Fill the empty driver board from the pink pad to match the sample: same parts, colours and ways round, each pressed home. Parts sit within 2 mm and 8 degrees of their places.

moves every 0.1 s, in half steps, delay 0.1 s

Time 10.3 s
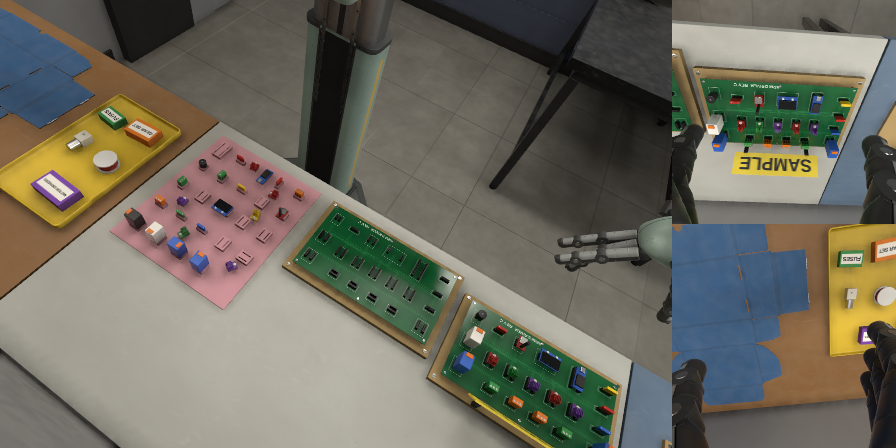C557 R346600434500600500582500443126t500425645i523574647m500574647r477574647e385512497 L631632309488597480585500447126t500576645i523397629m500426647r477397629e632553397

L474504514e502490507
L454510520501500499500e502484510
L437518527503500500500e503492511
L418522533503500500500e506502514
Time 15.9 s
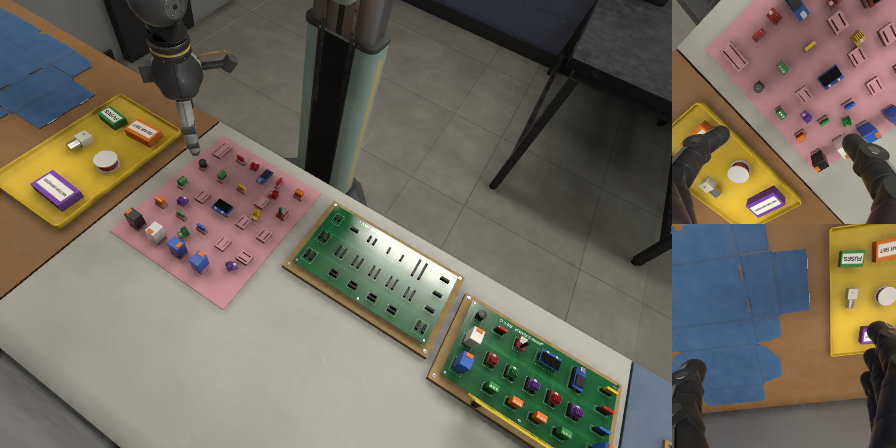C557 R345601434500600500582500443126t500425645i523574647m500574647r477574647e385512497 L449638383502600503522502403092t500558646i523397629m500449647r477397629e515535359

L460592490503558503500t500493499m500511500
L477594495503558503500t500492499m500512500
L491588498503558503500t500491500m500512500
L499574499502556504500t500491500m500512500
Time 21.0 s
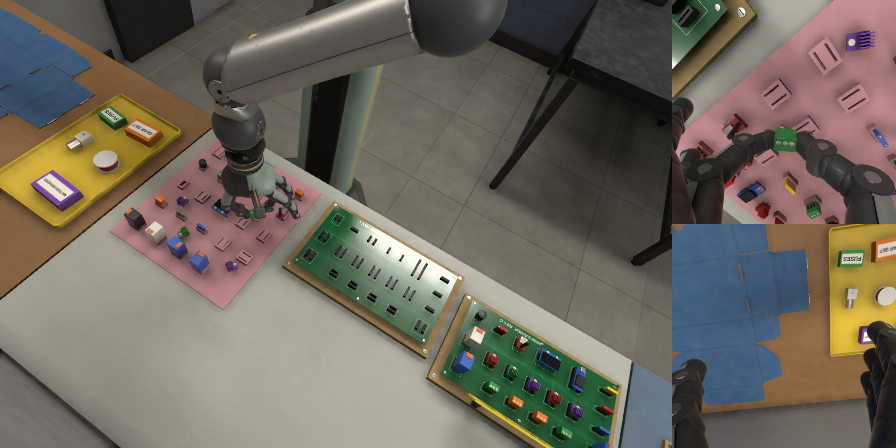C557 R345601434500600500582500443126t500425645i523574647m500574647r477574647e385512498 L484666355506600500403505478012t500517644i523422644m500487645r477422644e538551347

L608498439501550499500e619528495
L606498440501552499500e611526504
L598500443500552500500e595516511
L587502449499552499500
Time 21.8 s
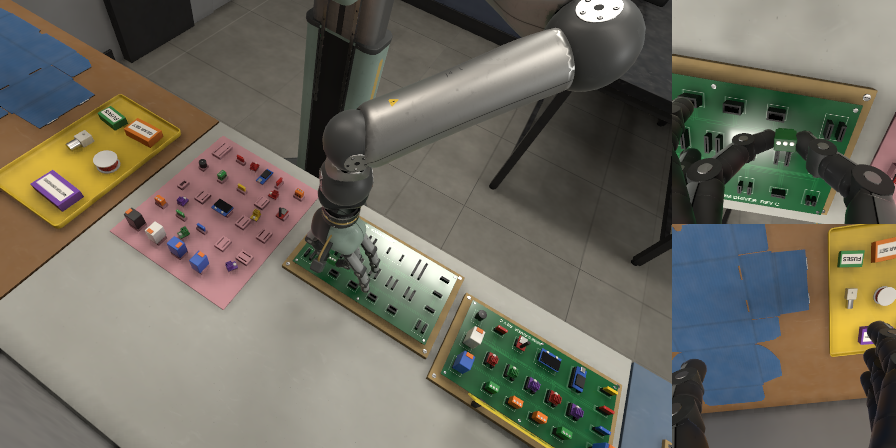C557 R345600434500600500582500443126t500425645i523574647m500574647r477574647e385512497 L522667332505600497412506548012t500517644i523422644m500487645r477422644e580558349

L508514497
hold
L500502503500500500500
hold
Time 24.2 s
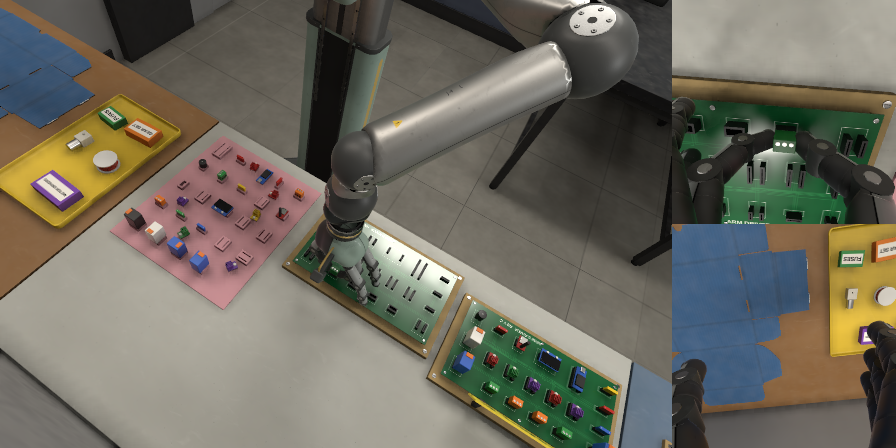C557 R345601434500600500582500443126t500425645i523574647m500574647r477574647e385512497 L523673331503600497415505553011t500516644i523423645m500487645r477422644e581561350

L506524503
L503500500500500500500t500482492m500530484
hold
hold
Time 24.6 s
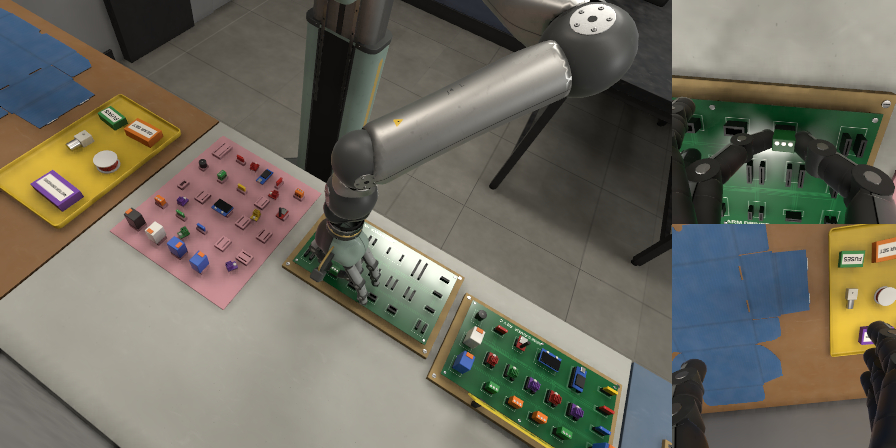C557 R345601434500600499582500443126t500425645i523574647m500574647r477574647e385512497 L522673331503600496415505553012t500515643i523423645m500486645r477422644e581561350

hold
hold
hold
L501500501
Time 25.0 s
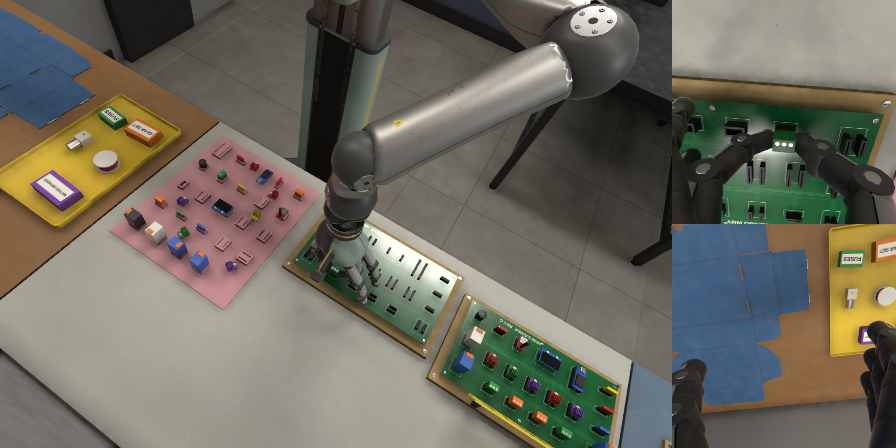C557 R345601434500600500582500443126t500425645i523574647m500574647r477574647e385512497 L523673331503600496415504553011t500516643i523423645m500487645r477422644e581561350

hold
hold
hold
L501498501
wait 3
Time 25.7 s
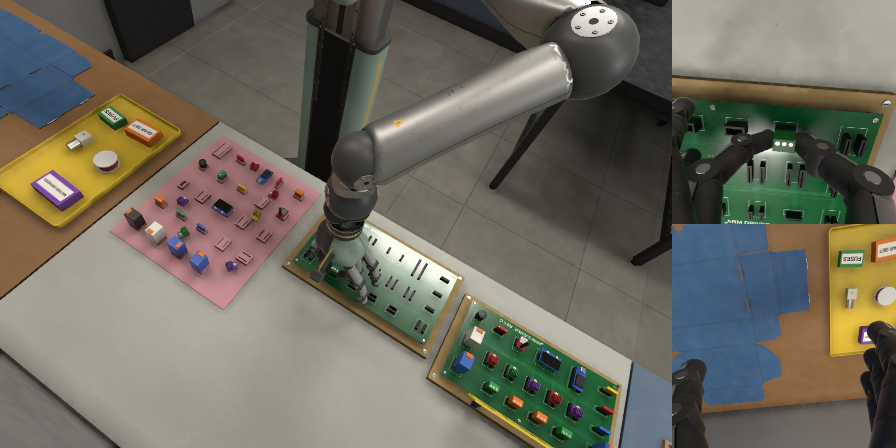C557 R345601434500600500582500443126t500425645i523574647m500574647r477574647e385512497 L523673331503600496415504553012t500516644i523423645m500487645r477422644e581561350

hold
L501500501t500489496m500518493
L501504501t500499500m500502500
Lt500501500m500499500
L503504500501500499500
Lt500501500
Lt500501500m500499500
Lt500503500i500497499m500497500r500497499
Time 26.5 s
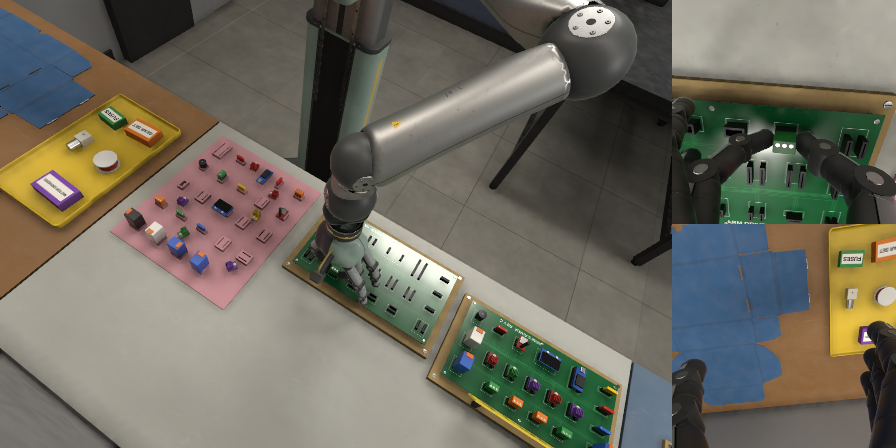C557 R345601434500600500582500443126t500425645i523574647m500574647r477574647e385512497 L523673330504600497415505553016t500518644i523423645m500485646r477422644e580561350

L503500503m500496500
Lm500498500
hold
Li500490494m500499500r500490494
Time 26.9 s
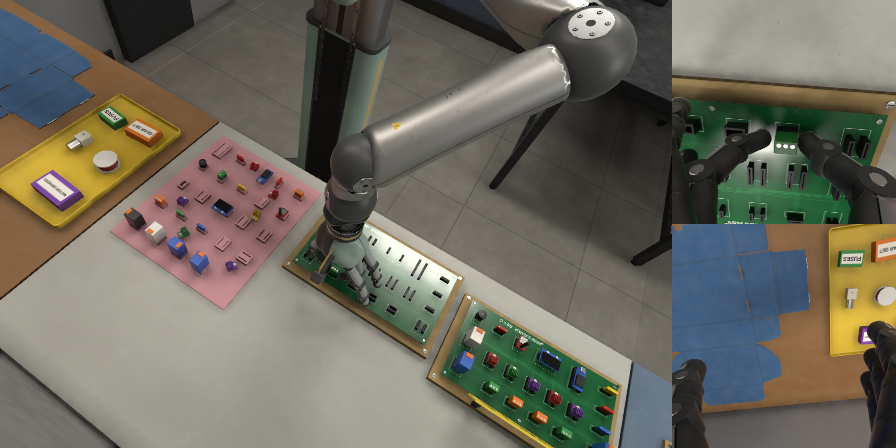C557 R345601434500600500582500443126t500425645i523574647m500574647r477574647e385512497 L523673331504600497415505553021t500521644i523420644m500482646r477419643e580562350

Li500486492m500498501r500484491
L500496503t500501501i500485491r500484490
Li500487491r500488491
L501492501t500501501i500491493m500499500r500494495
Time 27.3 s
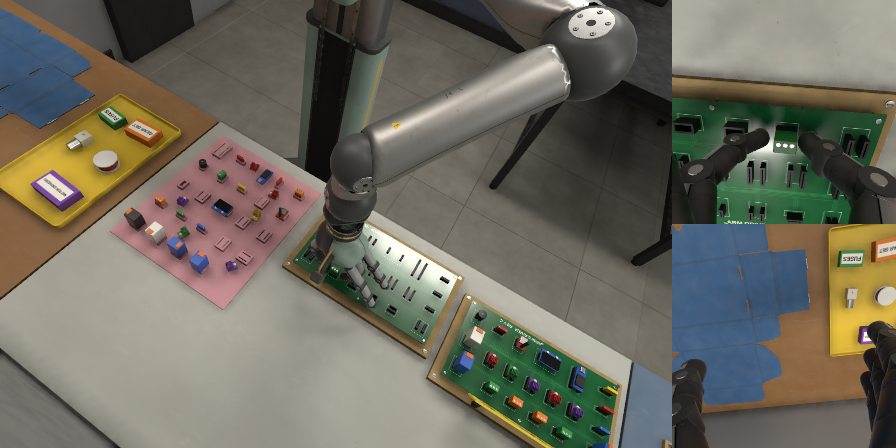C557 R345601434500600500582500443126t500425645i523574647m500574647r477574647e385512497 L523673331504600497415505553024t500521644i523405636m500480646r477403634e580561350

L501488501t500501500r500494495
L499480501i500496496
L497472503i500498498
L489468512i500498498
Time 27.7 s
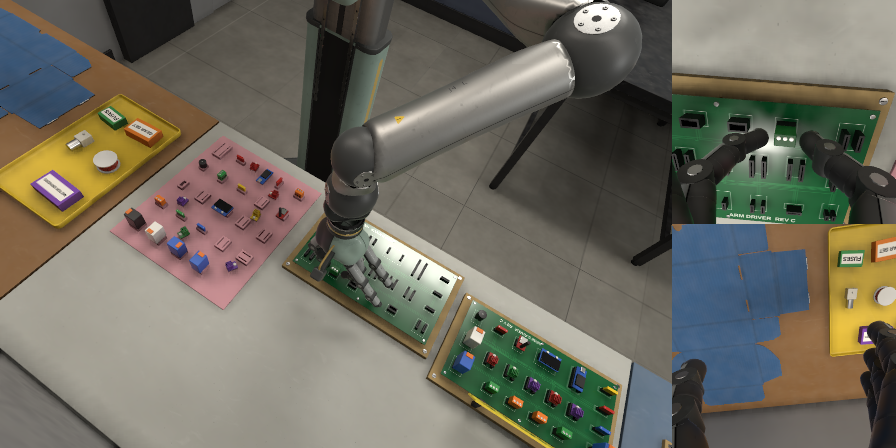C557 R345601434500600500582500443126t500425645i523574647m500574647r477574647e385512497 L523670331504600497415505553025t500522645i523399631m500479646r477398630e581560350

L472470528i500496497
L451478545
L435486557i500498498
L422494570
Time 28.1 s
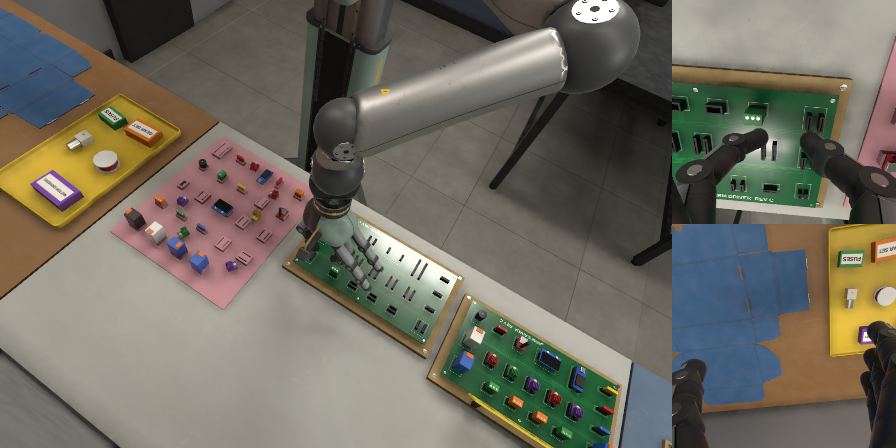C557 R346600434500600500582500443126t500425645i523574647m500574647r477574647e385512497 L515665338504600497415505553025t500522645i523397629m500479646r477398629e578558349

L413498577e411496481
L407498583
L406498585
L406498585
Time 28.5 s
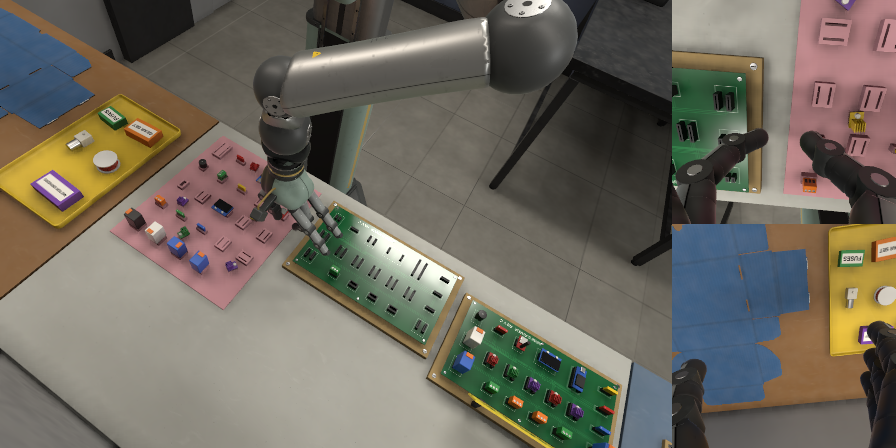C557 R345601434500600500582500443126t500425645i523574647m500574647r477574647e385511497 L495664354504600497415505553025t500522645i523397629m500479646r477398629e559558345

L403498585500498500500
L406498582e380506518
L406498585e378504529
L407498583e380490539
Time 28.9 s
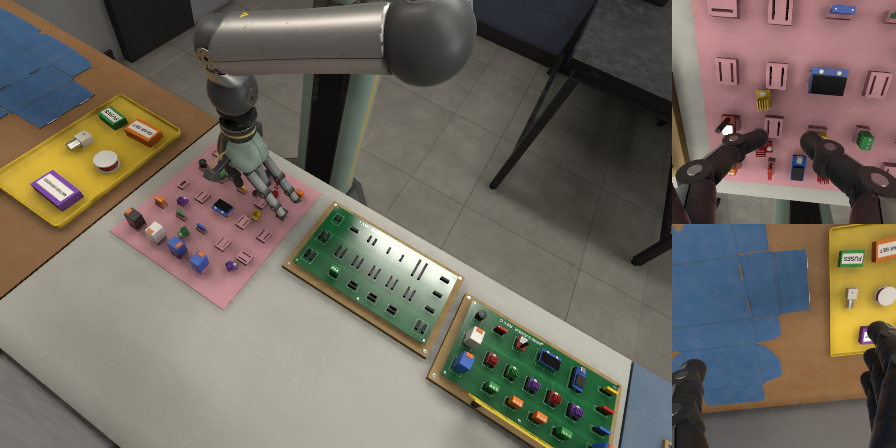C557 R345601434500600500582500443126t500425645i523574647m500574647r477574647e385511498 L477664370505600497415506552025t500523645i523397629m500479646r477398629e534560347

Re500500492 L411498579500500500500e383490548
L420500573e400498547
L431504564500500500500e418512545
L450514549
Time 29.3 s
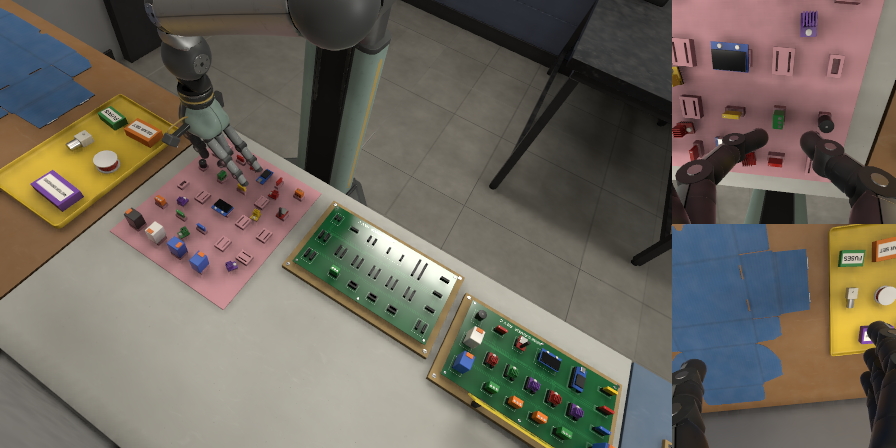C557 R345600434500600500582500442126t500425645i523574647m500574647r477574647e385511497 L455664389505600496415506552025t500523645i523397629m500479646r477398629e509559357

L465520533
L481522518
L495522506
L501514501
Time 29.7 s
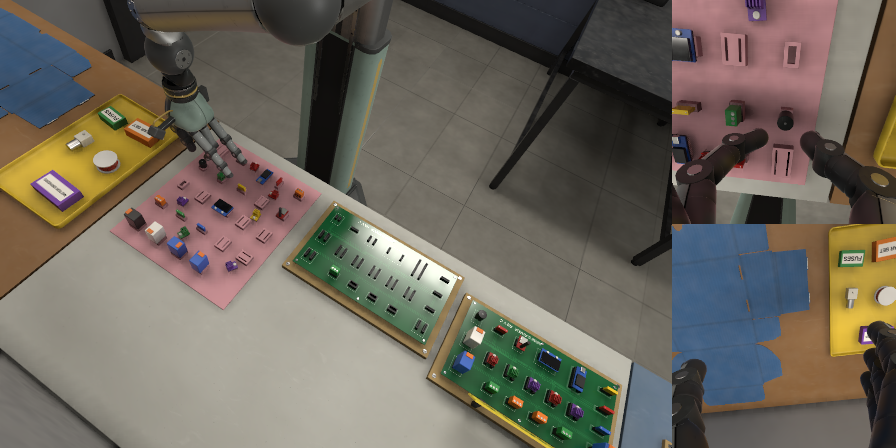C557 R345601434500600500582500443126t500425645i523574647m500574647r477574647e385511497 L448669396506600496415507552025t500523645i523397629m500479646r477398629e499563363

hold
hold
hold
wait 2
L504498498
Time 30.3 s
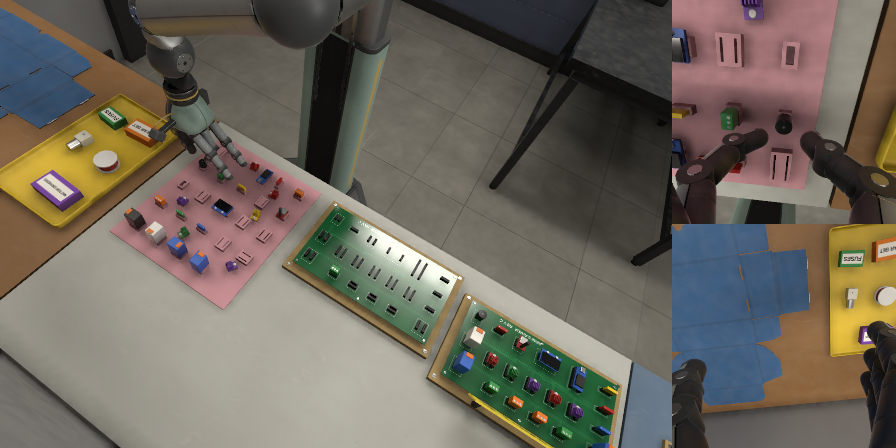C557 R345601434500600500582500443126t500425645i523574647m500574647r477574647e385511498 L448671396505600496415507552025t500523645i523397629m500479646r477398629e499565364

hold
hold
L504500501
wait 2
L503508500
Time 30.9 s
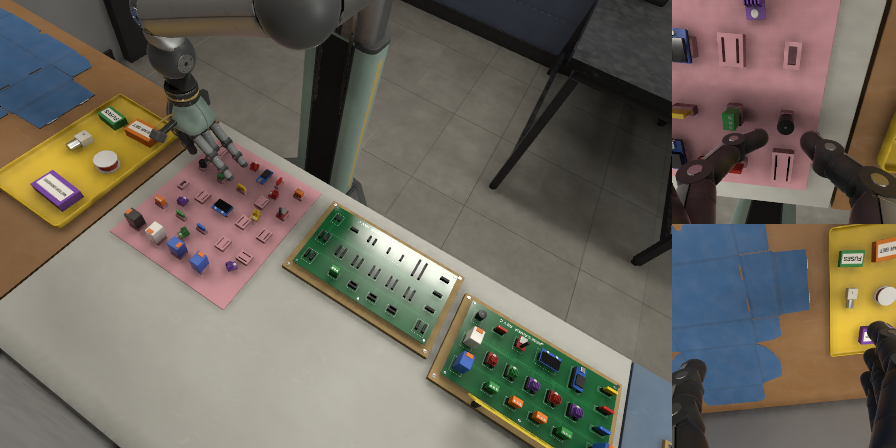C557 R345601434500600500582500443126t500425645i523574647m500574647r477574647e385511497 L448671395505600496415506552025t500523645i523397629m500479646r477398629e499565363

L504518501499500499500
L504524501
L504524501
L504520501
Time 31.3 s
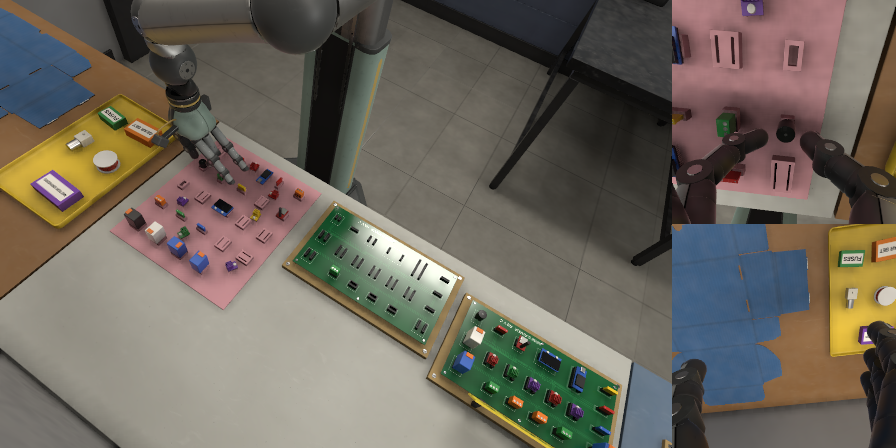C557 R345601434500600500582500443126t500425645i523574647m500574647r477574647e385511497 L448675395506600496415507552025t500523645i523397629m500479646r477398629e498567364

L503514500
L503506500
hold
hold
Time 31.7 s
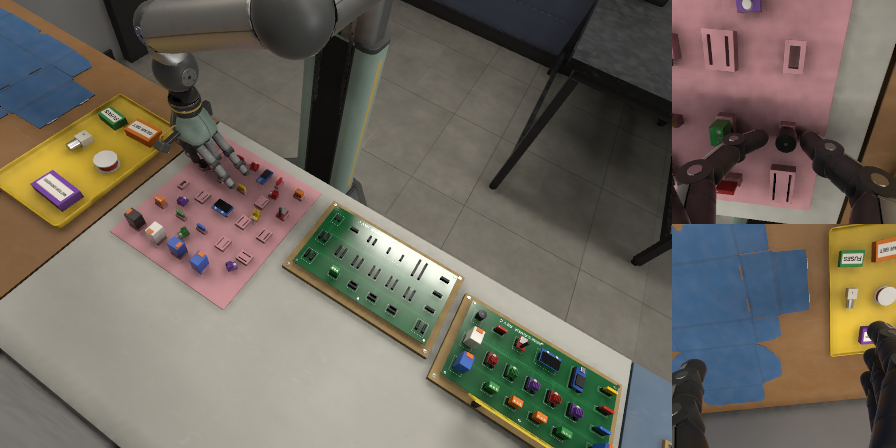C557 R345601434500600500582500443126t500425645i523574647m500574647r477574647e385511497 L448678395506600496415507552025t500523645i523397629m500479646r477398629e498569365

L501498501t500499500m500501500
Lt500496500m500504500
hold
Lt500496500m500505500
Lt500496500m500505500
Lt500496500m500505500
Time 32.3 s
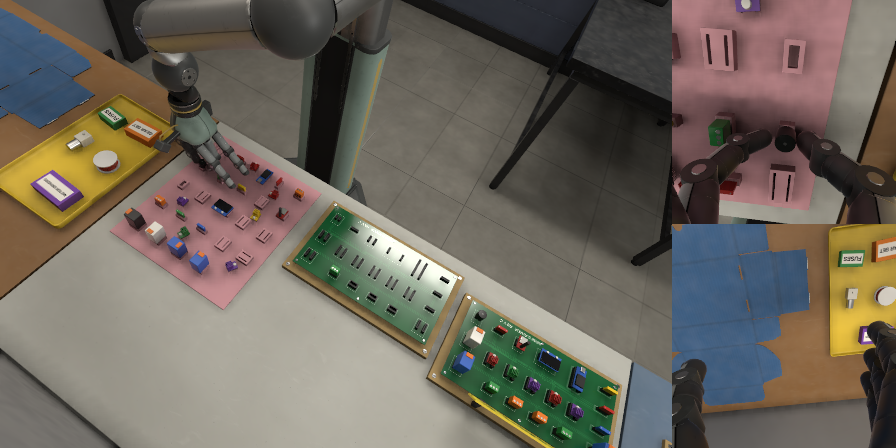C557 R345601434500600500582500443126t500425645i523574647m500574647r477574647e385511497 L448678395506600496415507552019t500520645i523397629m500482646r477398629e498569365

Lt500496500m500505500
Lt500497499m500505498
Lt500489496i500505504m500517492r500502502
Lt500482491i500506505m500528484r500505505
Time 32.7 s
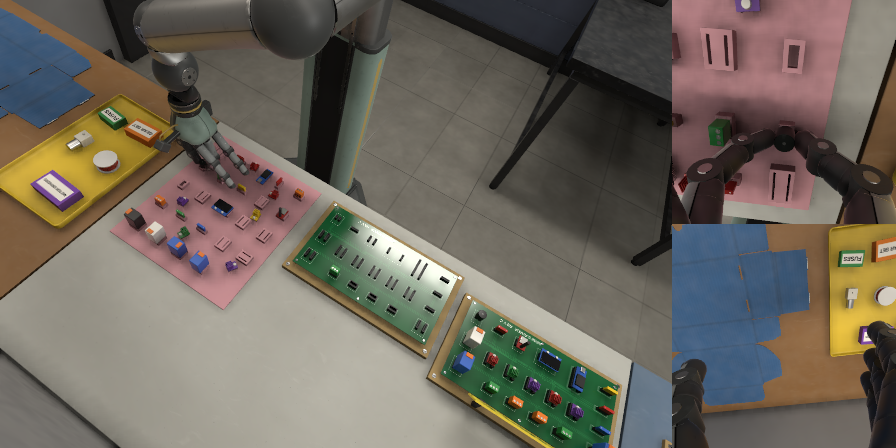C557 R345601434500600500582500443126t500425645i523574647m500574647r477574647e385511497 L448678395506600496415507552013t500517645i523397629m500486647r477398629e498569365

Lt500479490i500506505m500530483r500508507
L503494500t500479490i500506505m500530483r500507506
L503486500i500506505r500506505
L506476500i500507505r500506504
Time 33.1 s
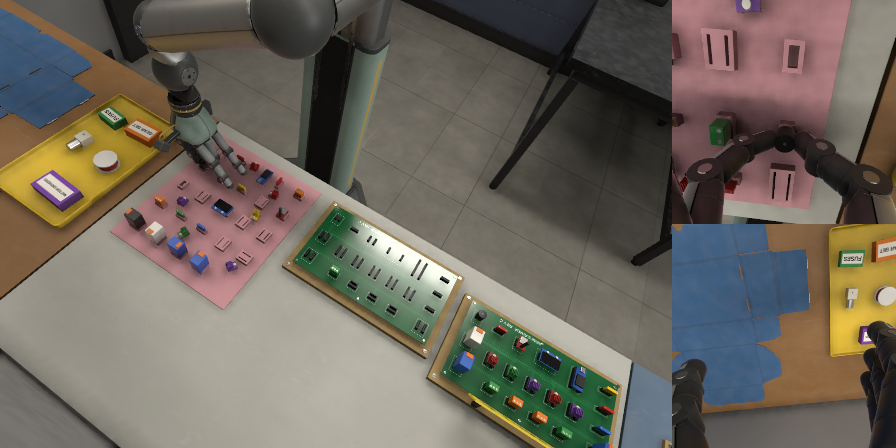C557 R345601434500600500582500443126t500425645i523574647m500574647r477574647e385511497 L448677395506600496415507552010t500516644i523404635m500488646r477405636e498569365

L511468497i500507504r500505504
L526464489500488500500i500507504
L546466482500474500500i500507504r500504503
L565472473500458500500i500507504r500503502
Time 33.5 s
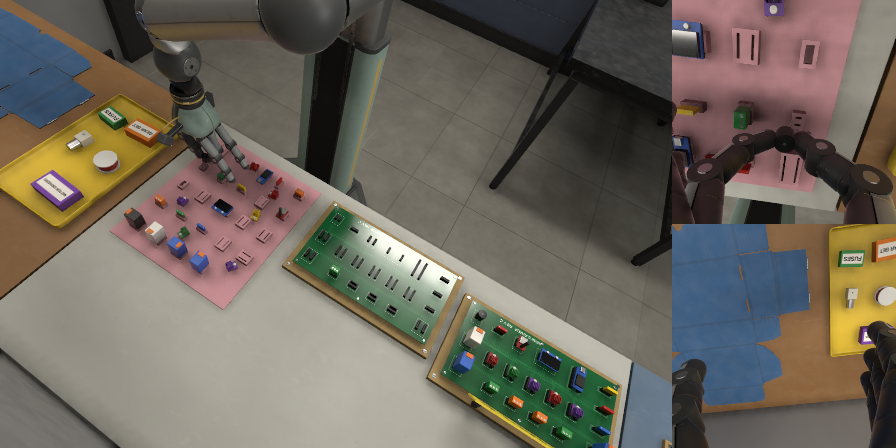C557 R345601434500600500582500443126t500425645i523574647m500574647r477574647e385511497 L451671394506600496413507549010t500516644i523412640m500488646r477410639e501565362

L585482467500448500500i500507504r500501501
L599490460501444501500
L610496457500442500500e610500454
L615500454500440500500e620500461
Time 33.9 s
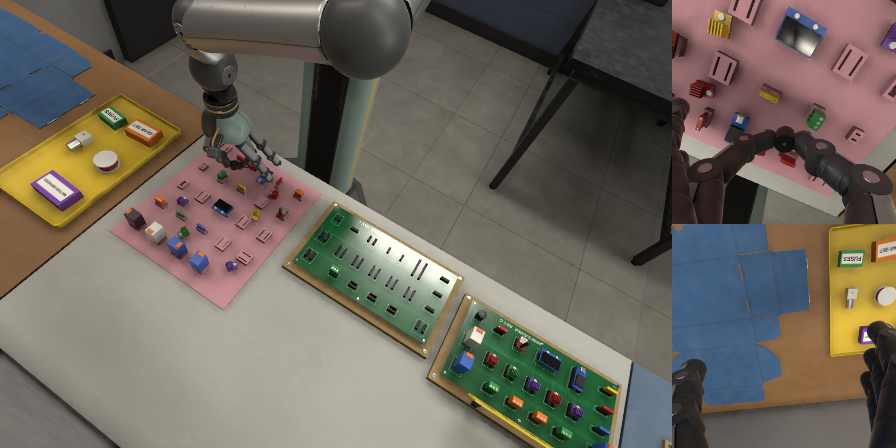C557 R345601434500600500582500443126t500425645i523574647m500574647r477574647e385511497 L468667387506600498401506515010t500516644i523419644m500488646r477413641e518564352

L615500454500442500500e625502470
L615500454501442499500e632500480
L615498454501442499500e638500491
L611498455500442500500e639496502
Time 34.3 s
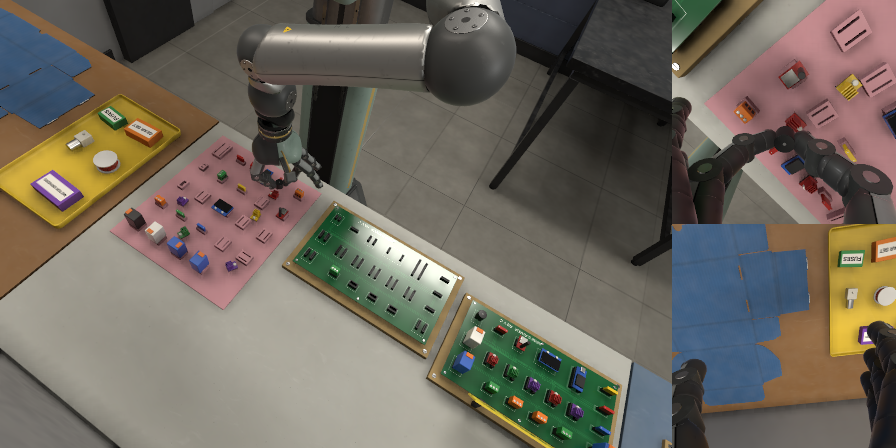C557 R345601434500600500582500443126t500425645i523574647m500574647r477574647e385511498 L492667377506600501404506471010t500516644i523420645m500488646r477412641e546564345

L606500459500440500500
L592500462500442500500
L581502468500444500500
L563504476500452500500
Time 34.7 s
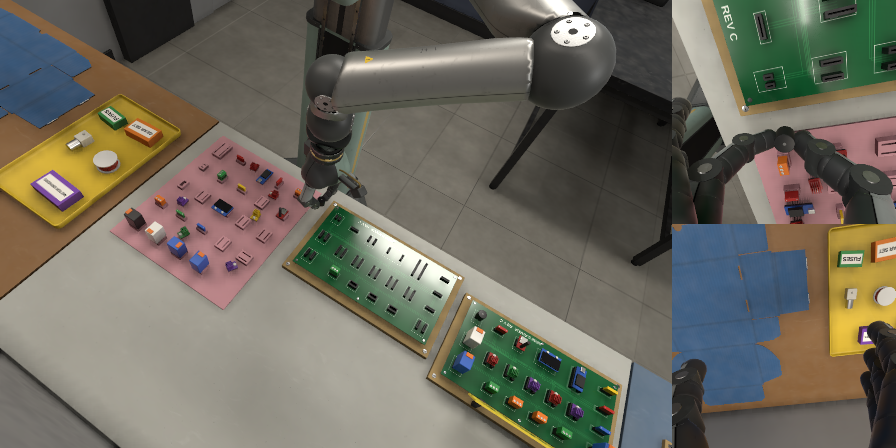C557 R345600434500600500582500443126t500425645i523574647m500574647r477574647e385512497 L517667367504600504430506429010t500515644i523420645m500488646r477412641e576564348

L545506484500464500500
L525510490499480499500
L510514495
hold
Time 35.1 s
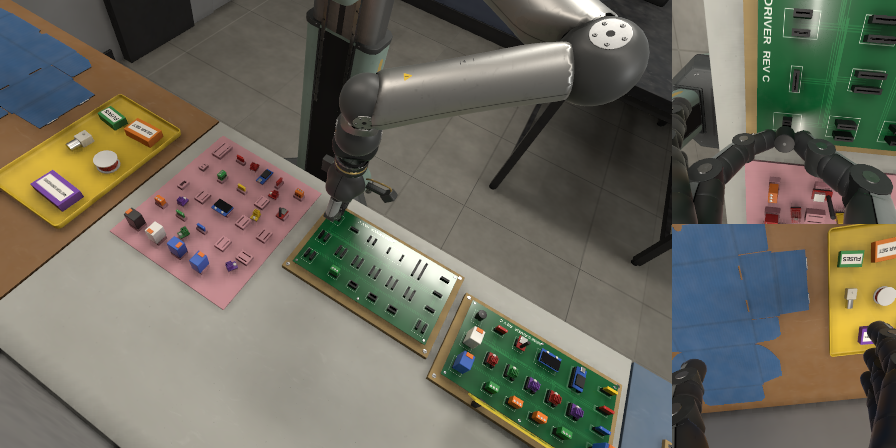C557 R346601434500600500582500443126t500425645i523574647m500574647r477574647e385512497 L525669364503600505448506415010t500515644i523420645m500488646r477412641e589565353

L500502503500500500500
hold
hold
hold
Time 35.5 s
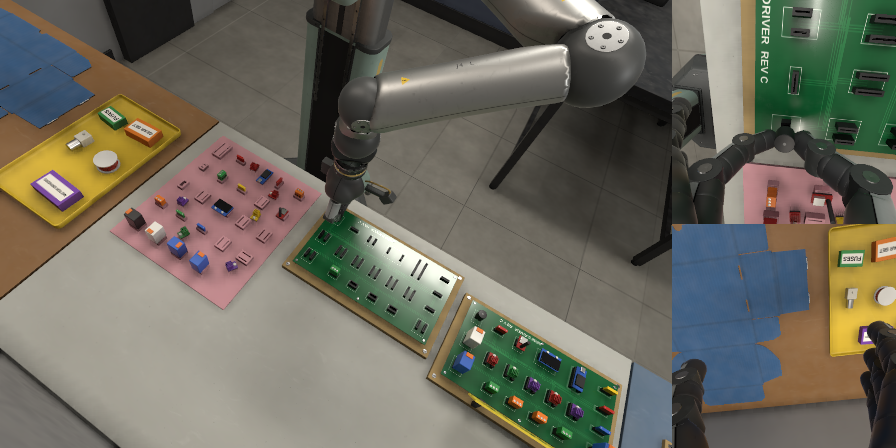C557 R345601434500600500582500443126t500425645i523574647m500574647r477574647e385512497 L525670363503600505448506415010t500515644i523420645m500488646r477412641e588566353

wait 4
L500500503
hold
L500504503501500501500
L500508503
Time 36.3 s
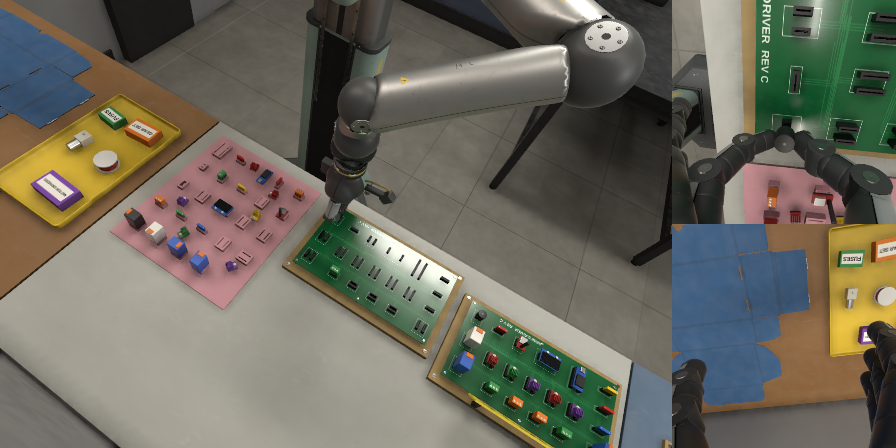C557 R345601434500600500582500443126t500425645i523574647m500574647r477574647e385512497 L525671364503600505448506415010t500515644i523420645m500488646r477412641e588566353

L501510501
L500510500
L501510501
L503514503
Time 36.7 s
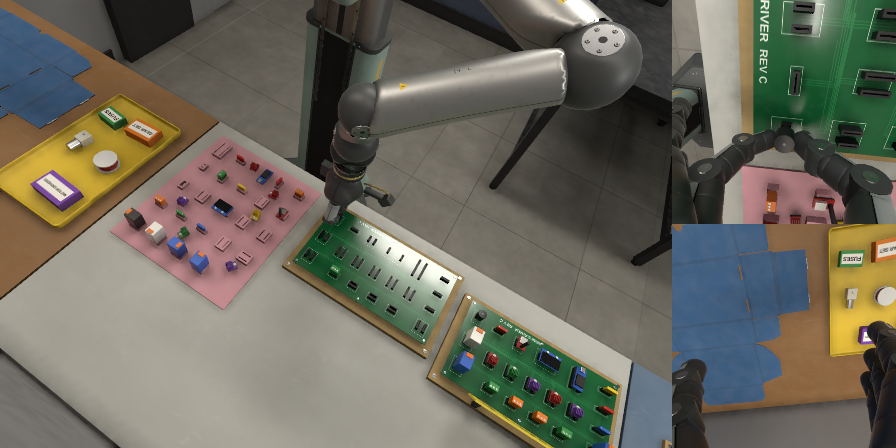C557 R345601434500600500582500443126t500425645i523574647m500574647r477574647e385512497 L525673364502600506448506415010t500515644i523420645m500487645r477412641e588567353

L504516501
L504516501
L506516503
L507520501
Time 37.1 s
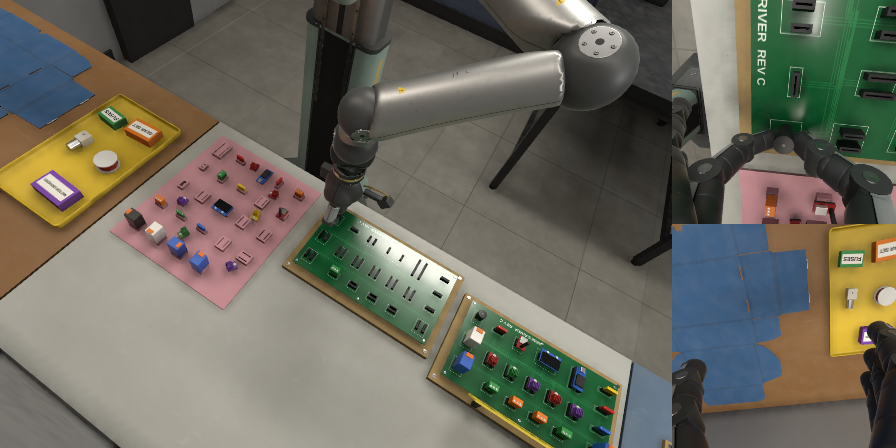C557 R345601434500600500582500443126t500425645i523574647m500574647r477574647e385512497 L525674364502600505448506415010t500515644i523420645m500487645r477412641e588568353

L507524501501500499500
L503498500
hold
hold
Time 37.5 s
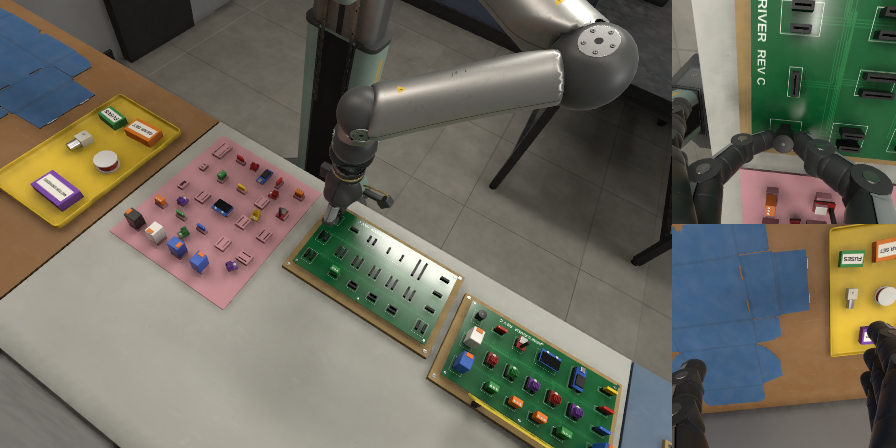C557 R345601434500600500582500443126t500425645i523574647m500574647r477574647e385512497 L525674364503600506448506415010t500515644i523420645m500487645r477412641e588568353

L503502503499500501500
hold
hold
L503502503501500499500t500490496m500517493
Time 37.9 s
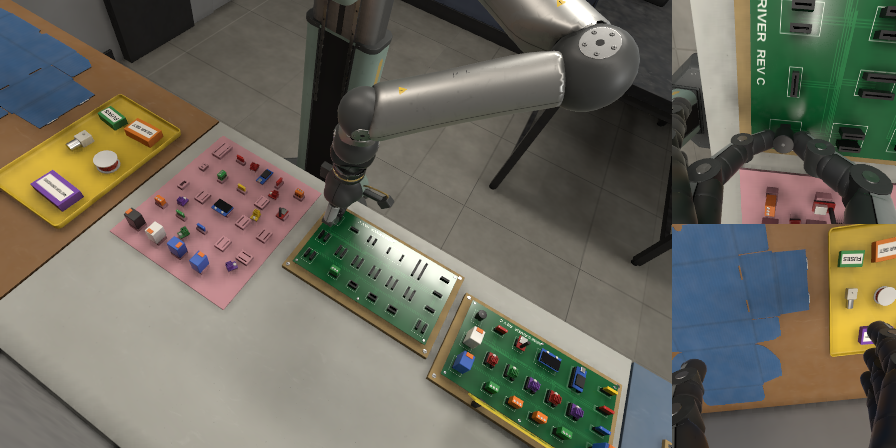C557 R345601434500600500582500443126t500425645i523574647m500574647r477574647e385512497 L525674364502600505448506415010t500515644i523420645m500487645r477412641e588568353

L503504503t500499500m500501500
Lt500501500m500499500
L503502503
L503500503t500501500
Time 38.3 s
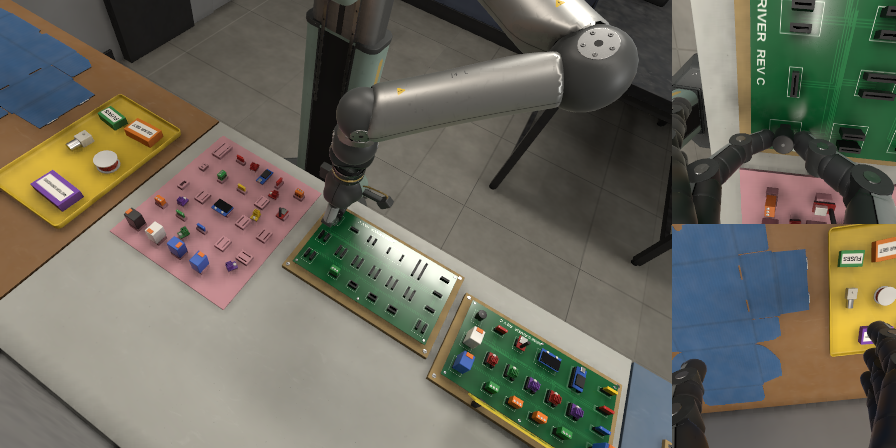C557 R345601434500600500582500443126t500425645i523574647m500574647r477574647e385512497 L525674364502600506448506415014t500516644i523420645m500485646r477412641e587568352

L504496501t500501500m500499500
L504492501t500502500m500497500
L501486501t500502500
L499476504t500502499m500498500
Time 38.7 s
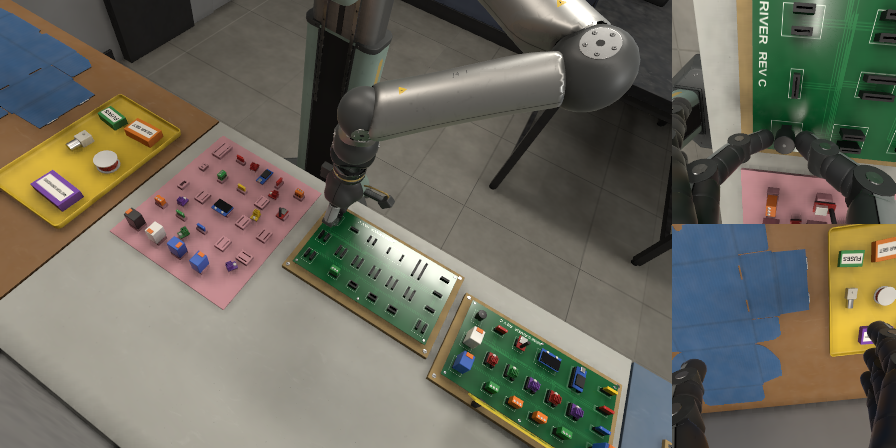C557 R345601434500600500582500443126t500425645i523574647m500574647r477574647e385512497 L525674364503600506448506415016t500518644i523420645m500484646r477412641e588568353

L493468507t500501499
L477468517i500499499r500499499
L457474529t500501501i500488493m500499501r500493495
L440484542t500502501i500484490m500498501r500489492
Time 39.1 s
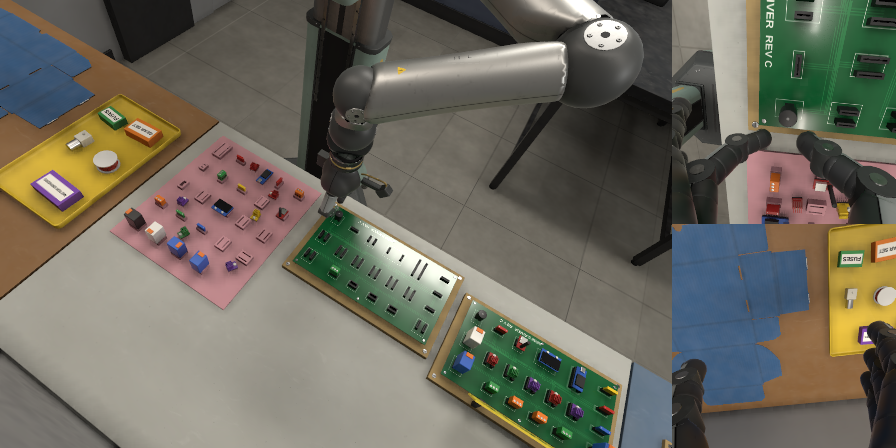C557 R346600434500600500582500443126t500425645i523574647m500574647r477574647e385512497 L521667366502600506448506415020t500520643i523420644m500482646r477412640e587566352

L424492553r500489491e400500470
L414496562i500488491r500493495e381502473
L404498567t500501501i500491493m500499500r500496497e369506480
L400500571r500496496e350494492
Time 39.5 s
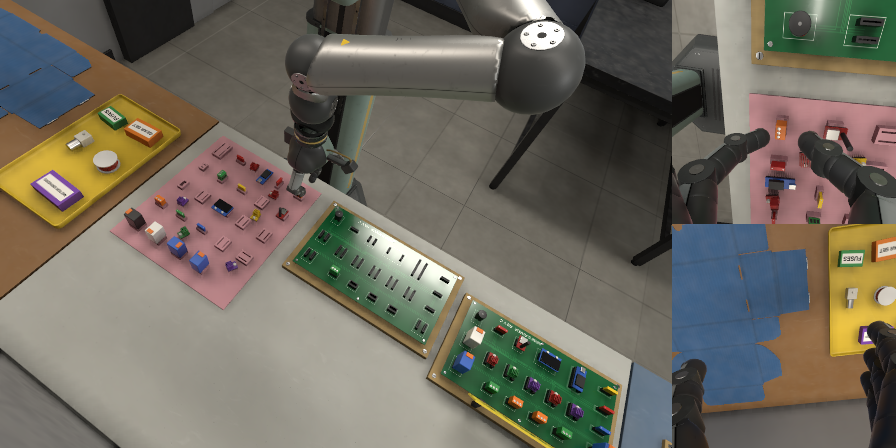C557 R345601434500600500582500443126t500425645i523574647m500574647r477574647e385512497 L504666378503600506448506415023t500521644i523403634m500481646r477402633e567565346

L401498569501500499500i500496497r500496497e356490504
L405498565r500497497e369500516
L412500563e388504522
L425502556r500498498
